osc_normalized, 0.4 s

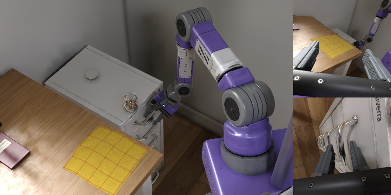R 260 -516 38, 55 -6 -84, 63 -63 46, 34. L 421 56 387, 3 -100 -9, -100 -3 5, 94. Camera 409 611 1452, -8 -66 -75, -99 16 -4

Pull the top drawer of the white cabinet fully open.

[0.007, 0.000, -0.012, 0.000, 0.000, 0.000, 0.99, 0.000, 0.000, 0.000, 0.000, 0.000, 0.000, -1.00]
